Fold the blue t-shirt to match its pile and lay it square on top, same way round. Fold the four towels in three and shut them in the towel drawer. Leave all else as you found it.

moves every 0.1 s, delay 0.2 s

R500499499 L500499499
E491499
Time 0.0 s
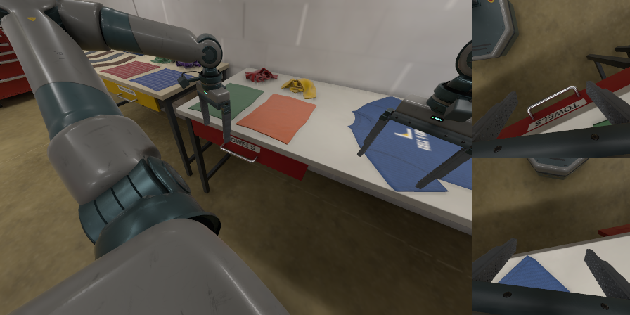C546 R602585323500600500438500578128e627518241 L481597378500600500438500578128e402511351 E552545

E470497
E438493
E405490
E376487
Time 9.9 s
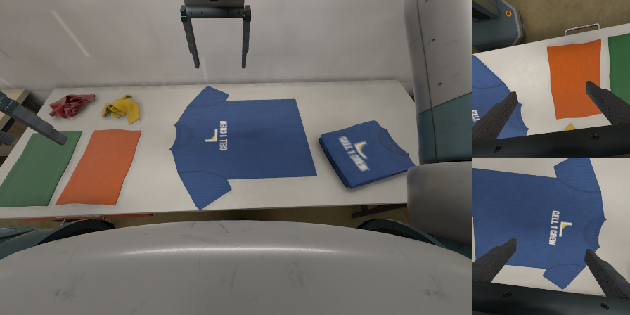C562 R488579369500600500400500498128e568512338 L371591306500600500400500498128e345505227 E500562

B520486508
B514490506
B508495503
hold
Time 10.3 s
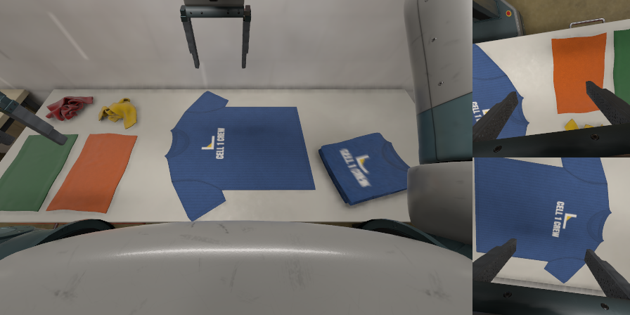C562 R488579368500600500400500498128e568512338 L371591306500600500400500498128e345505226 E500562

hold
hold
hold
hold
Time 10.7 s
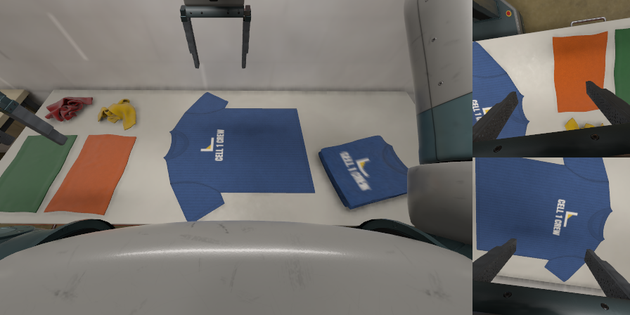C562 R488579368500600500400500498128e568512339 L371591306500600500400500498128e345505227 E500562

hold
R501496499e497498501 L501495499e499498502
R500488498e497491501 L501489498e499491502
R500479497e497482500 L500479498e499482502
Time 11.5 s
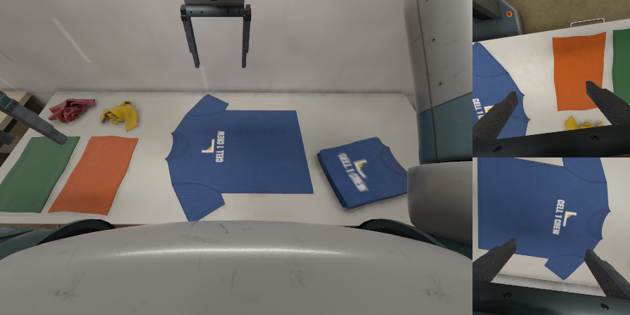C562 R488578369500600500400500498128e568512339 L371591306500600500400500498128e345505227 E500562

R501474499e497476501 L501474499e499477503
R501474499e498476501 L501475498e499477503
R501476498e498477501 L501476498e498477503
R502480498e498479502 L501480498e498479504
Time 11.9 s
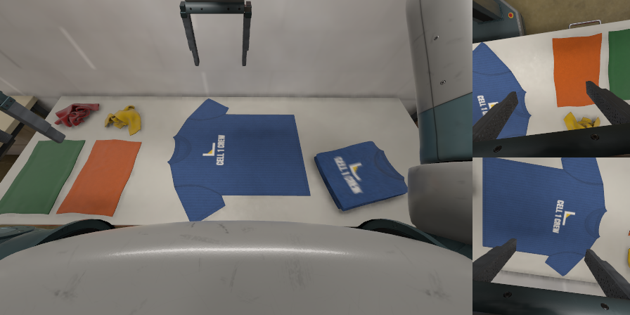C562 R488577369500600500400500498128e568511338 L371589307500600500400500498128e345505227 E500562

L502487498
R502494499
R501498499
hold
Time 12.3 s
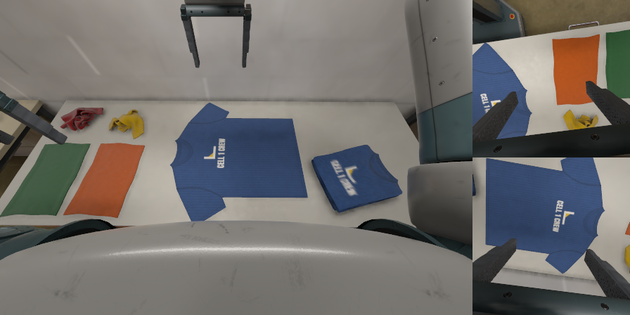C562 R489579369500600500400500498128e568512339 L371591306500600500400500498128e345505227 E500562

hold
L501498499
hold
hold
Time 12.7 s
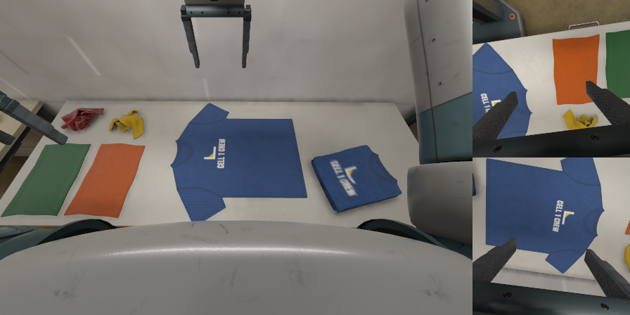C562 R488579369500600500400500498128e568512339 L371591306500600500400500498128e345505227 E500562

L500500499
L499503501501501499500
L498506503501502498500e494513503
L496509505501503497500e492519504
L495513507502503497500e490526505
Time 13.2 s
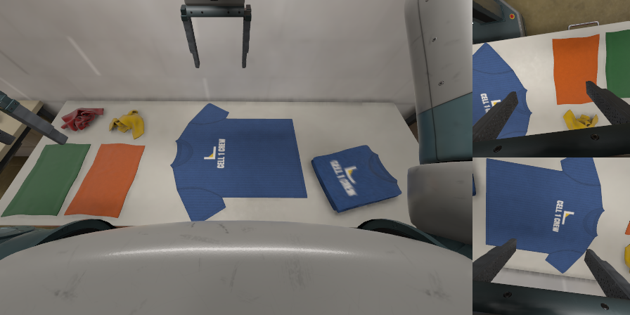C562 R488579369500600500400500498128e568512339 L371591307500600500400500498128e345506227 E500562

L494517510502504496500e489530505
L495521512503506496500e488536506
L495525515503507495500e488540509
L497530517503508495500e488545512
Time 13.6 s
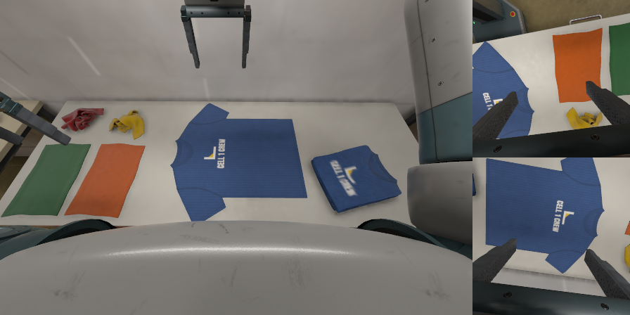C562 R488579369500600500400500498128e568512339 L369596309505600502400505502128e342513228 E500562

L498534519503509494500e489549515
L501538522503511494500e490554518
L504541525503512494500e493554525
L508544528503514495500e494557530
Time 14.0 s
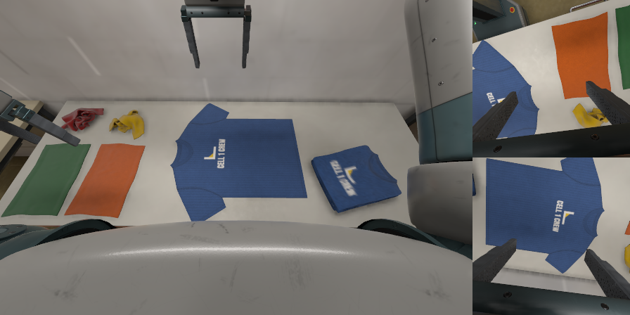C562 R488579369500600500400500498128e569512339 L367606315511599504401511511128e338526230 E500562

L512546530503515496500
L518547533503517496500
L523548535503519497500e506556542
L528548537503520497500e511554548
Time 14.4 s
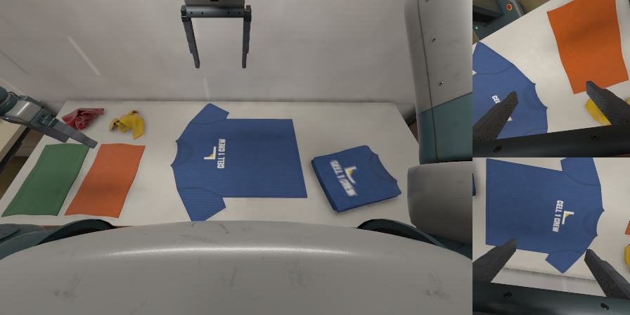C562 R489579369500600500400500498128e569512339 L369621325519598505405517527128e336544239 E500562

L533546539504522498500e515547552
L538545540504523499500e519544554
L541542540504524501500e523540556
L543538541504525502500e527536558
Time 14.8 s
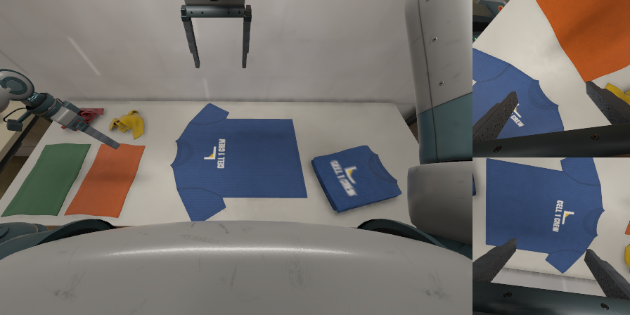C562 R489579369500600500400500498128e569512339 L377637337525597503415520549128e339563253 E500562

L545533541504525503500e530530559
L546529540504525504500e533525559
L546524539504525505500e535519558
L545520538504525505500e536514555
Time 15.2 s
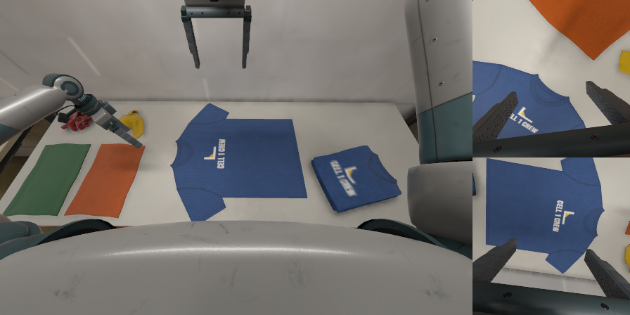C562 R489579368500600500400500498128e569512338 L390652351524597499433518572128e346575272 E500562

L543515537504525506500e537509552
L540512535504524507500e537506548
L537508532504522507500e537503545
L534505529504520507500e535500541
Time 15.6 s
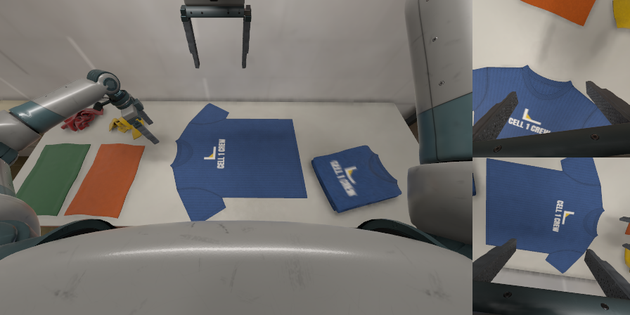C562 R488579368500600500400500498128e568512338 L405660365518598496456512589128e357580291 E500562

L530501527504519507500e533497536
L527499524504517507500e531496533
L523498521504515506500e528496528
L519498518503512506500e524496523
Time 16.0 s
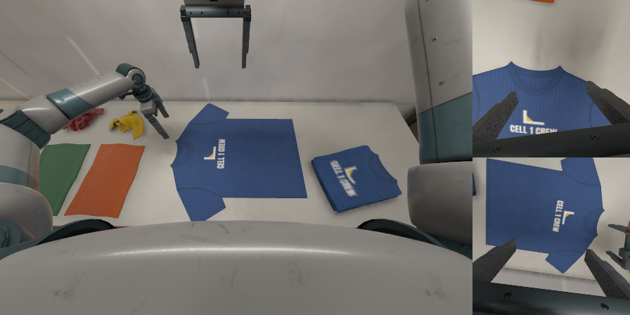C562 R488579368500600500400500498128e568512338 L416662376509599497479505598128e368580305 E500562

L515497514503510505500e520496519
L511497510502507504500
L508497506501505502500
hold
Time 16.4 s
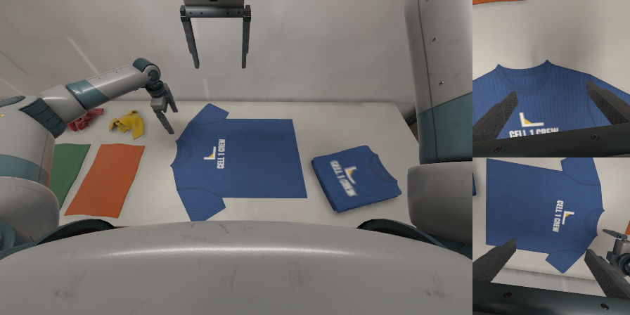C562 R488579368500600500400500498128e568512338 L423662383502600499495501600128e376578313 E500562

hold
hold
hold
hold
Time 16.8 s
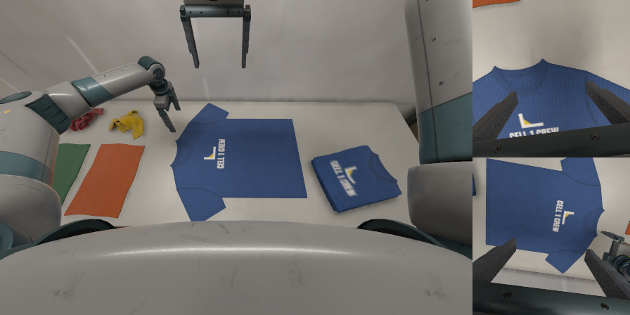C562 R488579368500600500400500498128e568512338 L424661385500600500499500600128e378578315 E500562

hold
L502498498
hold
L501498497
L501498498
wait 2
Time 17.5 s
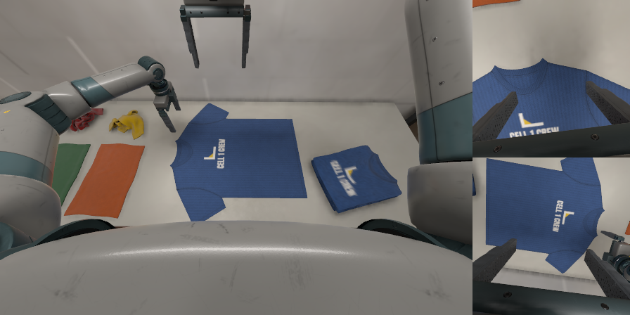C562 R488579368500600500400500498128e568512338 L425661384500600500499500600128e378578314 E500562

hold
R501500498500500501500
R499501497499501502500
R496503495498502504500
R493505494497503506500e502508503
R489507492496504508500e504507502
R486508491494505510500e506509502
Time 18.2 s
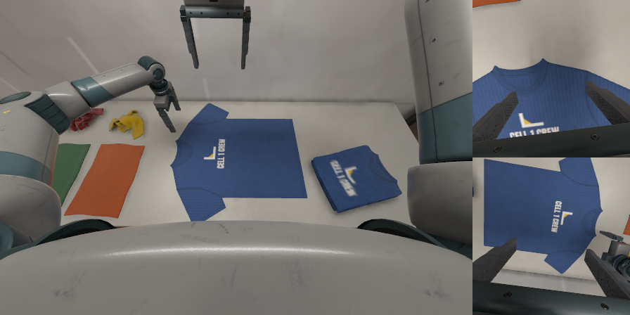C562 R487579368498600499400498499128e569512338 L425661384500600500499500600128e378578315 E500562

R483509488493506512500e508512503
R481509487491508514500e510515504
R478509486490510516500e513515503
R476507486488512518500e515518503
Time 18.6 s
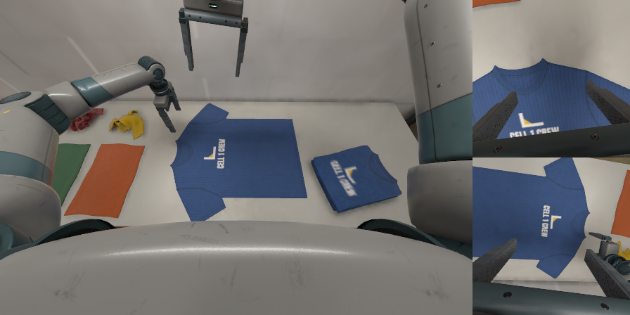C562 R483582365488599493401488505128e571515339 L425661384500600500499500600128e378578314 E500562

R473505487487514520500e516520503
R472502488485516521500e518523503
R471499490484518522500e519525503
R471495493482520523500e520525502
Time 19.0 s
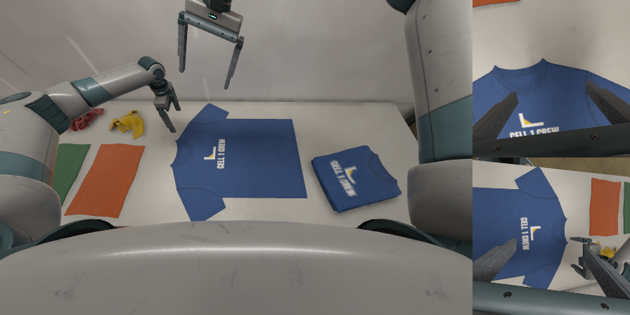C562 R474585361467593483407471520128e576519340 L425661384500600500499500600128e378578314 E500562

R473492498480523524500e523527501
R475488503479525524500e524529500
R478486510477528524500e525530499
R483485518475530524500e525531498
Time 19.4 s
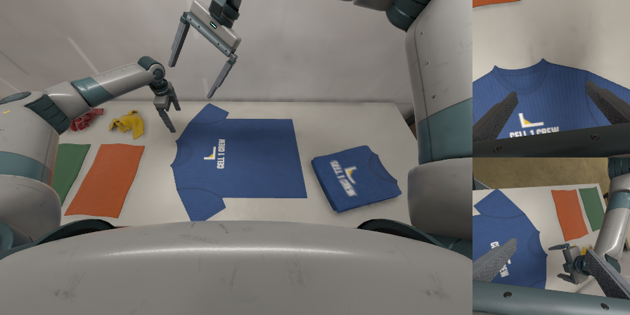C562 R464585358441577476424456548128e582526340 L425661384500600500499500600128e378578314 E500562

R489486526474532523500e525532497
R497488535472534523500e525533496
R505491543471535522500
R515497550470537521500
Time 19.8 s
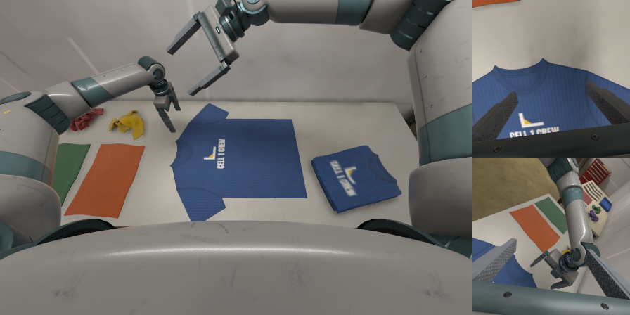C562 R457580364416551482458459581128e591535340 L425661384500600500499500600128e378578314 E500562

R526505556469539519500
R537515559468541518500
R548526560468542517500
R559538559468543515500
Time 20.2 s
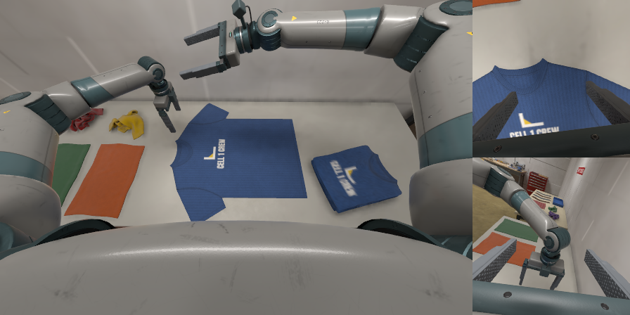C562 R460579380404528508504487599128e600545337 L425661384500600500499500600128e378578314 E500562

R569549556467544513500e526532485
R579559550467544512500e525531484
R588569542467545510500e524531483
R596575533468546508500e524526482
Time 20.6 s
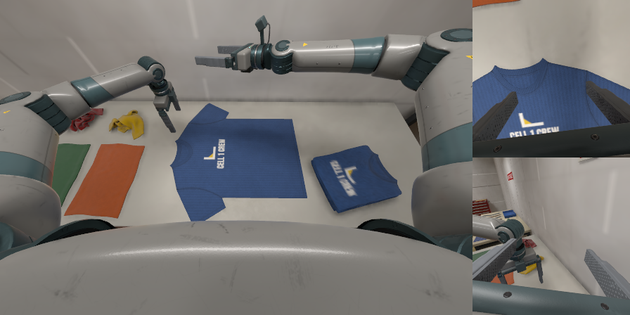C562 R477590401413522545550529582128e610554333 L425661384500600500499500600128e378578314 E500562

R603579524467547506500e520526483
R609581514467548504500e519523483
R611579505467548503500e515521485
R607572496468546502500e511517488
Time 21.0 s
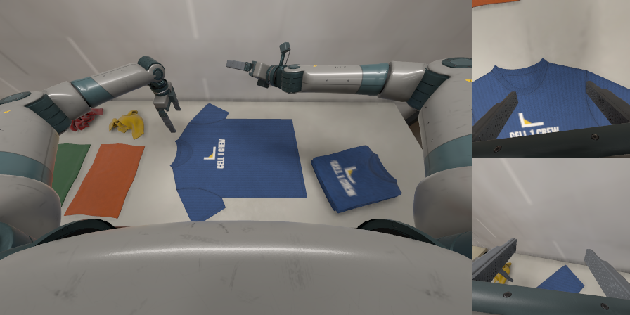C562 R508615415442538572576558530128e619564327 L424661384500600500499500600128e377578314 E500562

R599563489470543502500e508512491
R586552483471539502500e505511493
R574543479473536503500e503509495
R561534476474532504500e500509497
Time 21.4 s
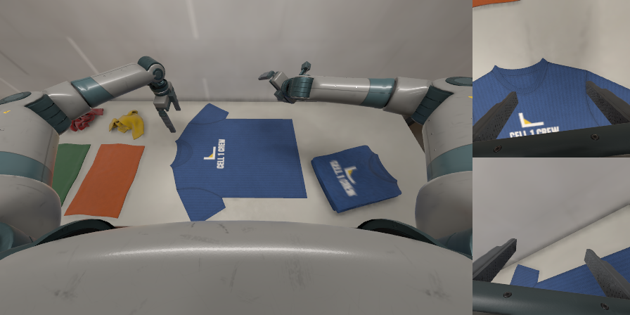C562 R544640416481565573572560465128e624570321 L424661384500600500499500600128e377578315 E500562

R551528473476529504500e499508498
R541523471477526505500e499508498
R533518470478523506500e499506499
R526515470479520506500e498506500
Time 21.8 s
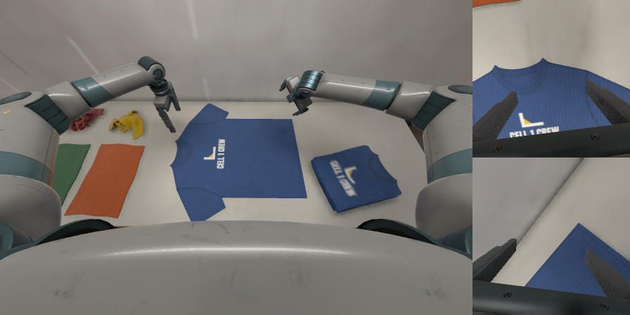C562 R567654409504585552548544424128e626574319 L424662384500600500499500600128e377578314 E500562

R519510471481518506500e498505500
R514508471483516506500e498505500
R510505473484514506500e498506499
R507503476486512506500
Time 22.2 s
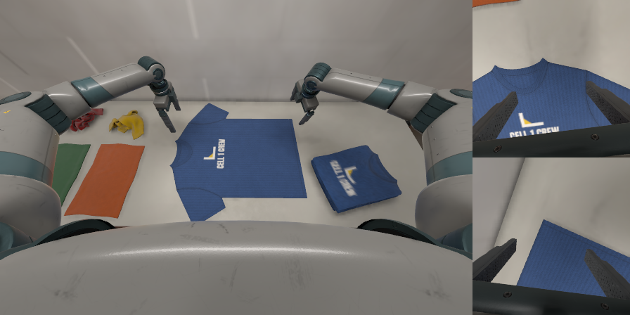C562 R577660399508596528524525406128e627575318 L424661384500600500499500600128e377578315 E500562

R504502478487510506500
R502500482489508505500
R502500485491506504500
R500499488494504503500
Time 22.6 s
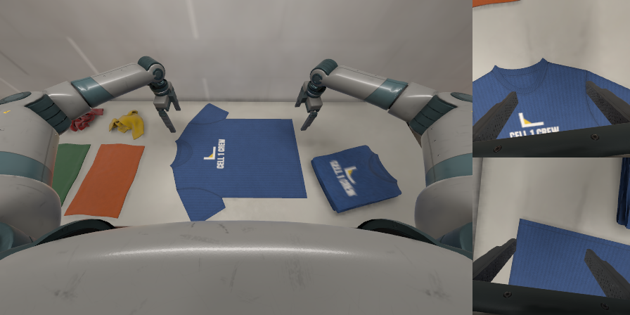C562 R580662391504599510508510401128e628577317 L424661384500600500499500600128e377578315 E500562

R500499491496503502500
hold
hold
R500499498
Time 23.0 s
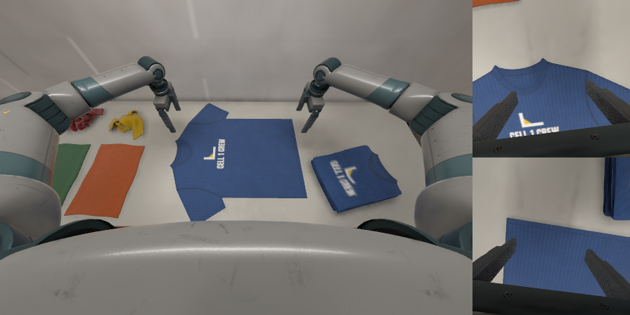C562 R581662387500600501502501400128e628577317 L424661384500600500499500600128e377578314 E500562

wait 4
R500498498
hold
R500498498
hold
hold
R500502501500500500496 L500502501500500500496
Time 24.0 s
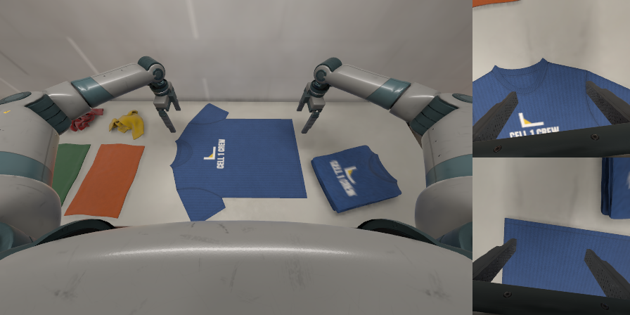C562 R581662386500600500501500400128e628577317 L424661384500600500499500600128e377578315 E500562

R500506503500500500482 L500506503500500500482
R500513508 L501514508
R500520512500500500482 L501521513501500500482
R501527515 L502527516
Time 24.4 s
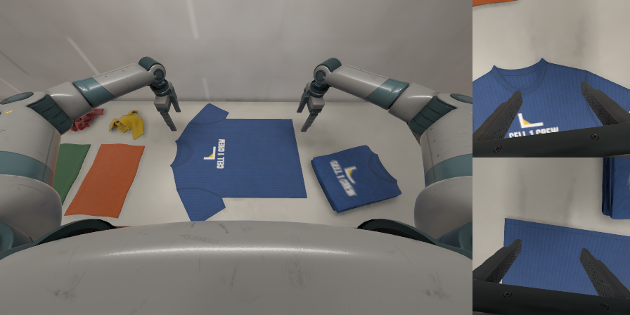C562 R581663387500600500501500400110e627577317 L424663385500600500499501600110e378578315 E500562

R501532516500500500481 L502531518501500501481
R501534515 L503534517
R501535513500500500481 L502536514500500500481
R501536510 L501536511501500500500
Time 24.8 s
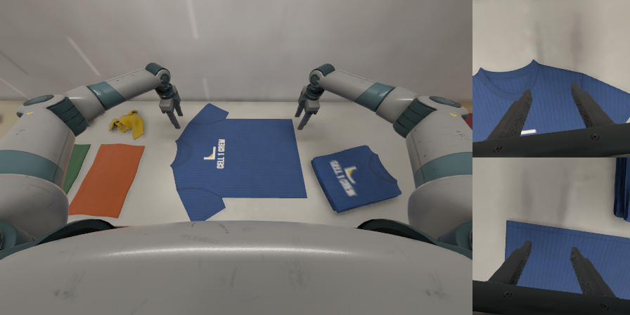C562 R581672392500600500501500400073e622582320 L425672391500600500499500600073e384583317 E500562

R500536507 L500536507
R500535503 L500535503
R500532501 L500532501
R500528499 L500528499
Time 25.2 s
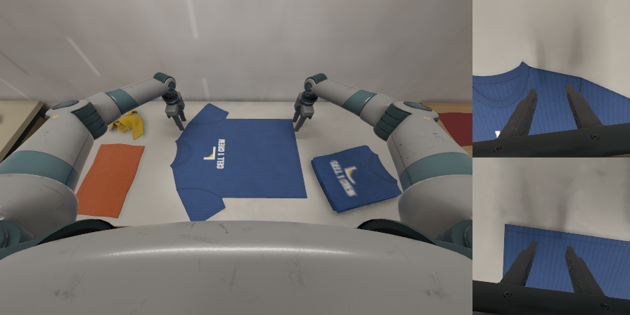C562 R581685396500600499501499400054e614588322 L425685395500600500499500600054e392589320 E500562

R499524499 L500524499
R500519498 L500520499
R500515498 L500515499
R500509499 L500509499
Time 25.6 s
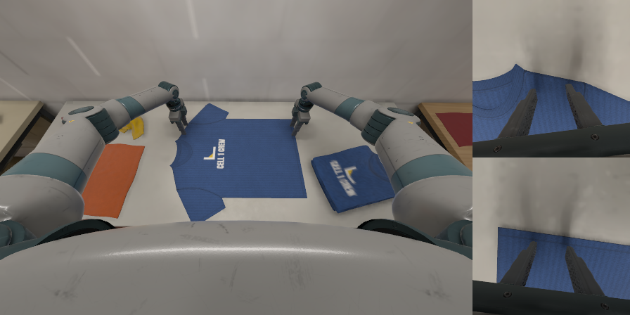C562 R581695396500600499501499400054e608594322 L425695395500600500499500600054e398594320 E500562

R500506499 L500506498
hold
hold
L500499499
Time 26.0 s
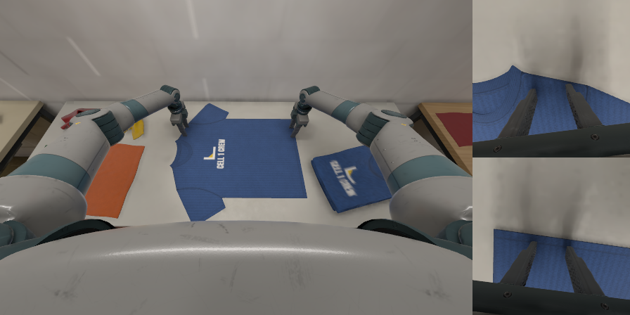C562 R581699396500600499501499400054e606596322 L425699395500600500499500600054e400597320 E500562

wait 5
L499498498
hold
hold
hold
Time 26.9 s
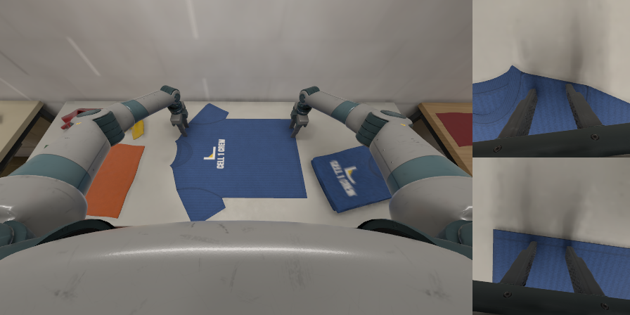C562 R581699396500600500501500400054e606596322 L425699395500600500499500600054e400597320 E500562

L500499499
R500500498 L500500499
R500502498 L500502499
R499503498 L500503498
R499503499 L500503498
